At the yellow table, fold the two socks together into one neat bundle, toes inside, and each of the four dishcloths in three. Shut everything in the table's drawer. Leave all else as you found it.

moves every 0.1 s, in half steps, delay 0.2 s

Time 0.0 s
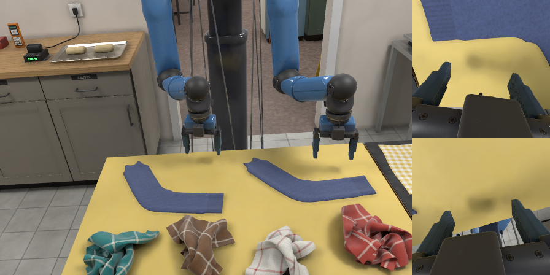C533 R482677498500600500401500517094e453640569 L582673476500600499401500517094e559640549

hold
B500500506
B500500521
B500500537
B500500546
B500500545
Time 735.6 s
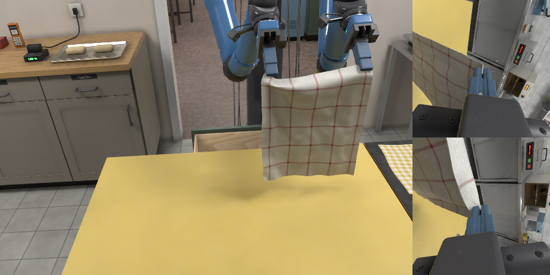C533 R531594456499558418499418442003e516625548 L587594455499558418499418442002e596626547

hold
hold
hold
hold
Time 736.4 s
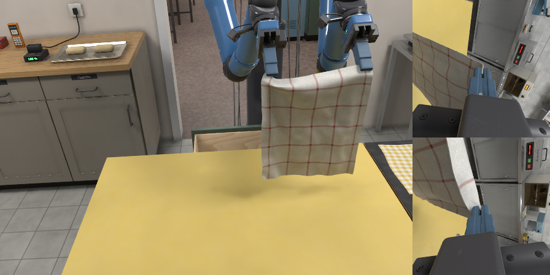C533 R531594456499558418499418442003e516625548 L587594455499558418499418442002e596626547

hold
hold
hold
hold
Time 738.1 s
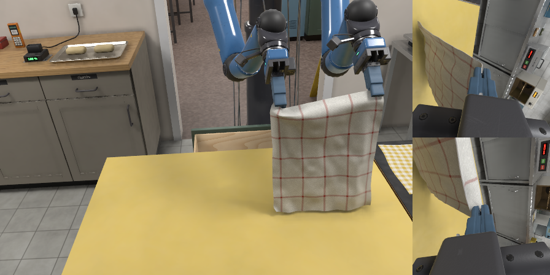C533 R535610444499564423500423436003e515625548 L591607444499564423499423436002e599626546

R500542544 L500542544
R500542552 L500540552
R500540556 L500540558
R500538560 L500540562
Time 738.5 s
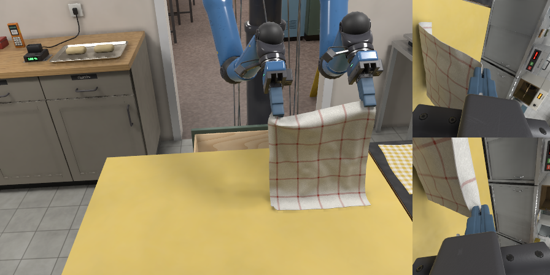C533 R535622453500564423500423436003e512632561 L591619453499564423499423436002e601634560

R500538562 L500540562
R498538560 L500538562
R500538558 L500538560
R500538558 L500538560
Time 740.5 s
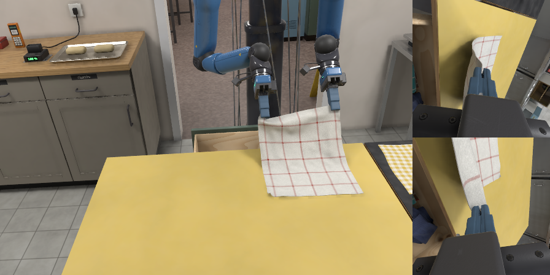C533 R535656512499568427499427432003e486640613 L592653513499568427499427432002e616636628

R500502502
hold
hold
hold
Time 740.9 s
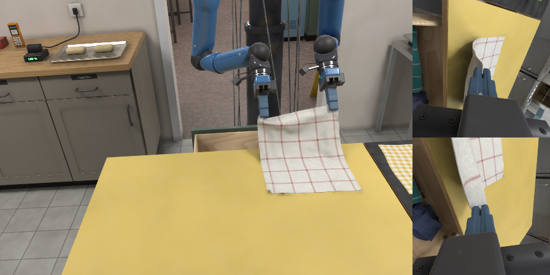C533 R535657515499569428499428431003e484639614 L592655515499569428499428431002e618634631

R500502500508500500500 L500502498508502500500
R500506498516500500500 L502506494516502500500
R502512492522502500500 L502510490524500500500
R504516490528502500500 L502514488530500500500
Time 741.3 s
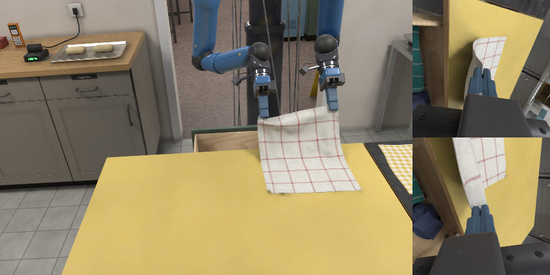C533 R535658515500573432499432427003e486640613 L592655515499573432498432427002e616636628

R504516490530500500500 L502516486532502500500
R502518490532500500500 L502518486532502500500
R502522488532500500500 L502520484532500500500
R502522486532500500500 L502520482532500500500
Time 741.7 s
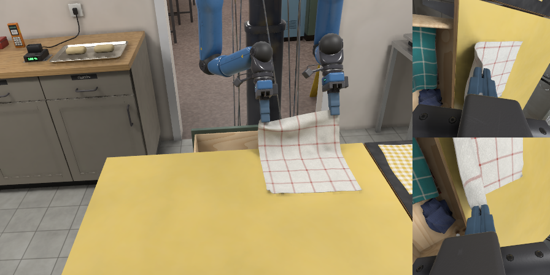C533 R536662513499587450498450413003e495641603 L593659512499587450498450413002e610640612

R504524484532500500500 L504522480532500500500
R504526480530500500500 L504524478530500498500
R502524480526500500500 L502524476526500498500
R502522480520500500500 L502524474520500500500
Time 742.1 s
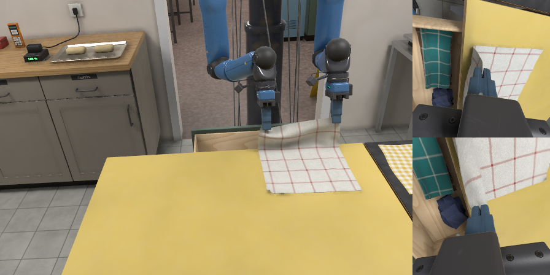C533 R536667509500595469498469405003e501642594 L593663508499595470497470405002e607642599

R502520478516500500500 L500524474516500500500
R502518478514500500500 L500524474514500500500
R500518478514502500500 L502524472512500500500
R500518476514500500500 L502524470512500500500
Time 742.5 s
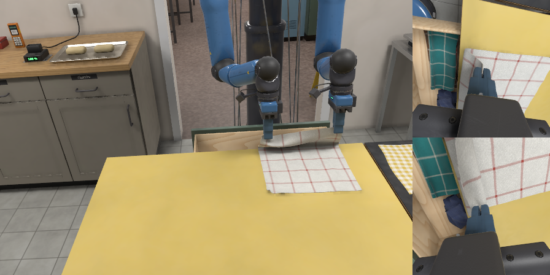C533 R537672504500599486498486401003e506640581 L593670502500599486497486401002e604641584

R500518474512500500500 L500524470514500500500
R500520476512500500500 L500524472514500500500
R500520476514500500500 L500522474514500500500
R500518478514500500500 L500522474514500500500
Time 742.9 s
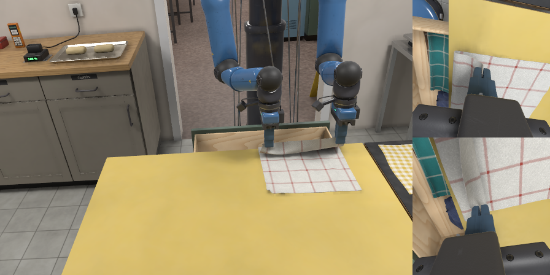C533 R537676499500600495498495400003e508638575 L594675496500600495497495400002e603639576

R500518478514500500500 L500524472514500500500
R500518478514500500500 L500524472512500500500
R500514482510500500500 L500518478510500500500
R500510488506500500500 L500510486508500500500
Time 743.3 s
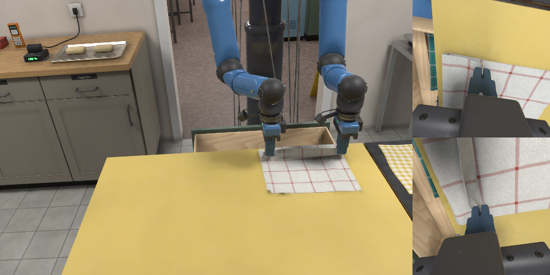C533 R537681494500600506498506400003e510635566 L594680490500600506497506400002e603636565

L500504494
R500500500
R500500502500500500500
R500500500
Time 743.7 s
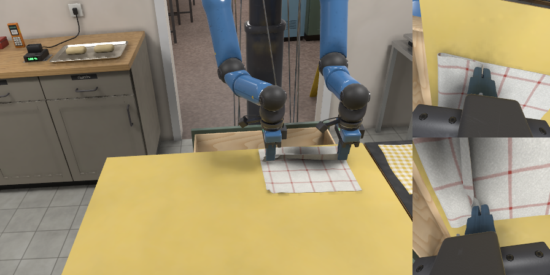C533 R537682492500599510498510401003e511633561 L594683487500599511497511401002e602633559

hold
hold
hold
R500500500500500500505 L500498500500500500510
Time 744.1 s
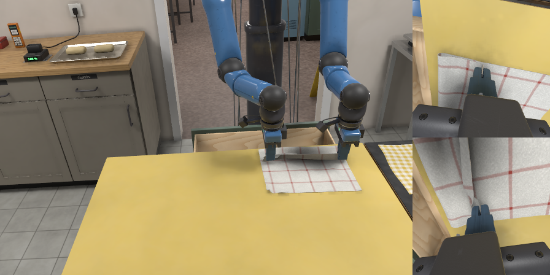C533 R537683492500599510498510401003e511633561 L594683487500599511497511401002e602634560

L500498500500500500506
R500500500500500500512 L500500500500500500513
R500500498 L500500498
R500500496500500500521 L500500496500500500512
R500500496 L500500496
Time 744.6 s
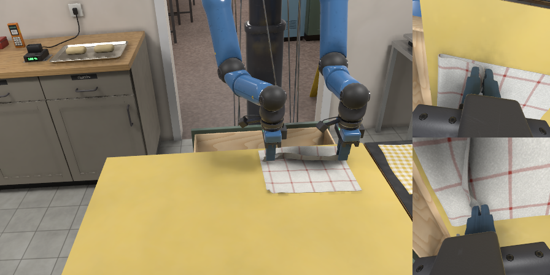C533 R537683492500599510498510401005e511633561 L594683487500599511497511401012e602633559

R500500494500500500506 L500500496500500500506
R500498492 L500498494
R500498488 L500498490
R500500482498500500500 L500500486498500500500
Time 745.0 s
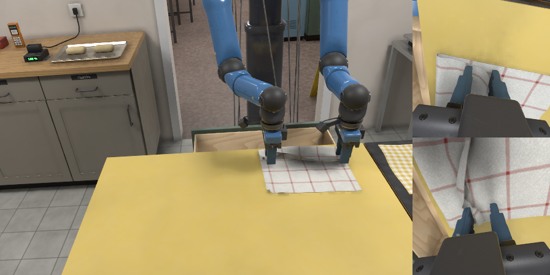C533 R537683490500599511498511401030e511632559 L594683486500599511497511401030e602633558

R498500476496500500500 L500500480496500500500
R498500472496500500500 L500500476496500500500
R500498468496500500500 L500498474496500500500
R500498470496500500500 L500496476496500500500
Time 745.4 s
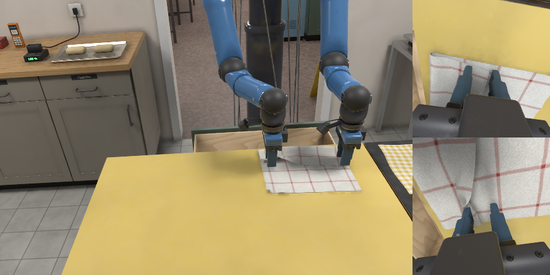C533 R537683486500600509498509400030e512630556 L593683482500600509497509400030e602631555

R498492470496500500504 L498492474496500500503
R498484470 L498484474
R498480474498500500500 L498482478498500500504
R498484482498500500500 L500484482
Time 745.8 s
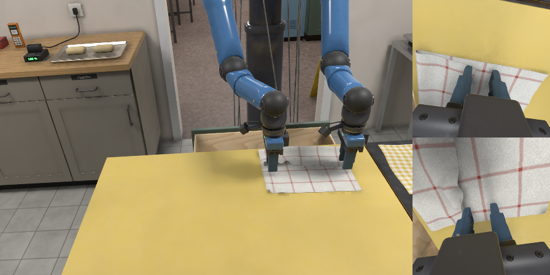C533 R536682480500600507498507400030e513628552 L593682477500600507497507400030e602630552

R500488488 L500490490
hold
hold
hold
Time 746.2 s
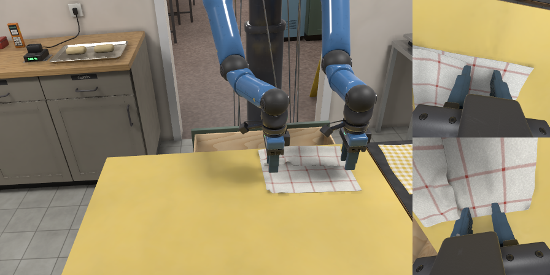C533 R536679475500600505498505400034e513625548 L593679473500600506497506400034e601628549

hold
hold
R498498486 L498498486498500500500
R496498472498502500500 L498496470
R494496460 L498496458498502500500
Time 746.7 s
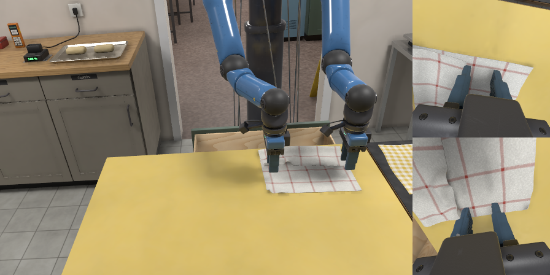C533 R536679474500600506498506400034e513625547 L593679472500600505497505400034e601627548

R494498454498502500500 L498498452
R496498454 L498498454498502500500
R496498462 L498498460
R498500468498500500500 L498502468
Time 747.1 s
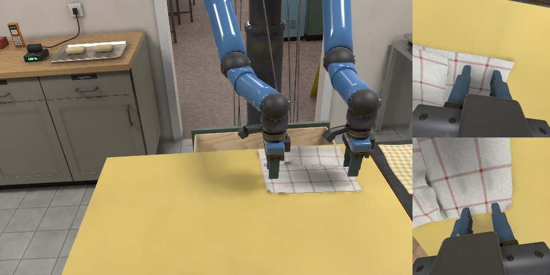C533 R535678465500600504497504400034e514618539 L592678462500600504496504400034e600621539

R500504472 L498504472
R500508478 L500508478
R500512482 L500512482
R500512488 L500512488
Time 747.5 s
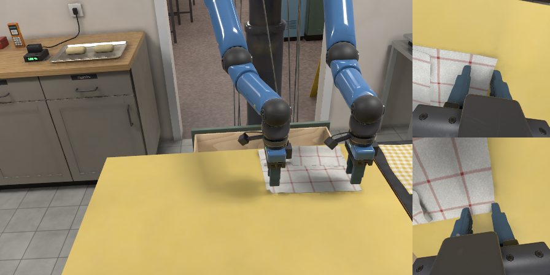C533 R535679459500600504497504400034e515614534 L592679456500600504496504400034e600616534

R500508494 L500508494
R500504498 L500504498
hold
hold
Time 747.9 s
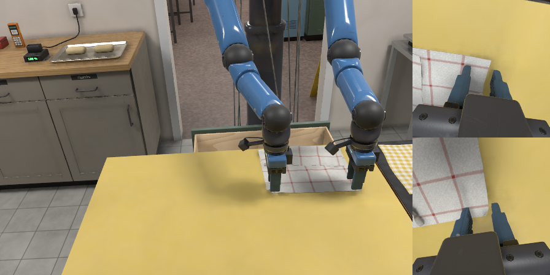C533 R534682456500600504497504400034e515610531 L592682454500600504496504400034e600612530

hold
R500506500 L500506502
R500514500 L500514502
R500516500 L500516500
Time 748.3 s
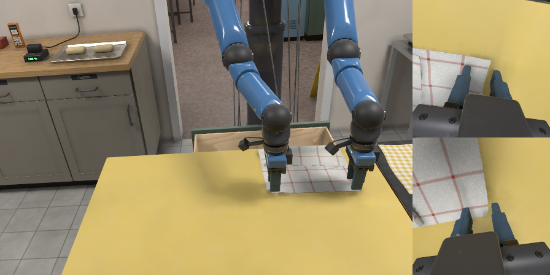C533 R534682456500600503497503400034e515610531 L592682454500600504496504400034e600612530

R500514500 L500514500
R500512500 L500512500
R500510502 L500510500
R500506502 L500504500
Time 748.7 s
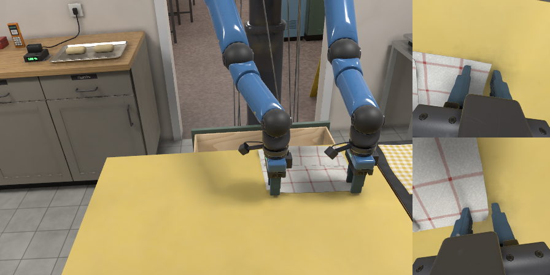C533 R534685456500600504497504400034e515609530 L592685454500600504496504400034e600612530

hold
R500500500
hold
hold
R500500500500500500497 L500500500500500500496
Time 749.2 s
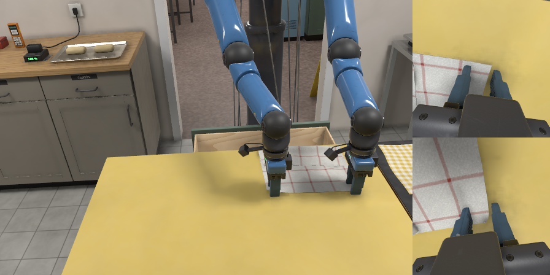C533 R534686456500600504497504400034e515608530 L592686454500600504496504400034e600611529

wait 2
R500500500500500500493
hold
L500500500500500500495
hold
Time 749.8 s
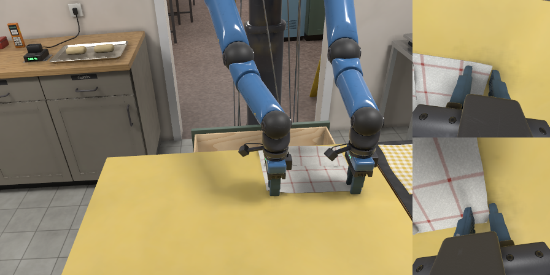C533 R534686456500600504497504400027e515608529 L592686454500600504496504400030e600611529

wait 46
R500500500500500500494 L500500500500500500497
L500500500500500500497
L500500500500500500497
L500500500500500500497
hold
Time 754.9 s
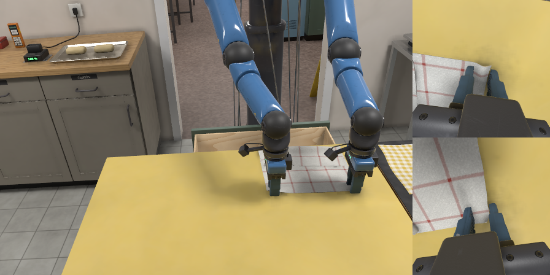C533 R534686456500600504497504400027e515608529 L592686454500600504496504400022e600611529

hold
R500500500500500500497 L500500500500500500495
hold
hold
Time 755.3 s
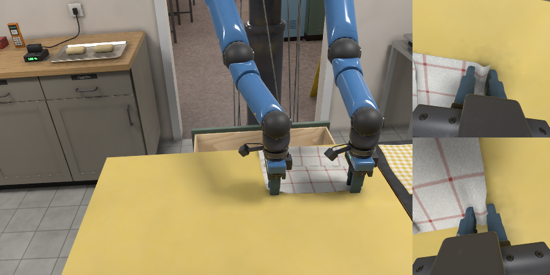C533 R534686456500600504497504400018e515608529 L592686454500600504496504400017e600611529

hold
R500502500500500500496 L500502500500500500497
hold
hold
R500500500500500500496 L500500500500500500496
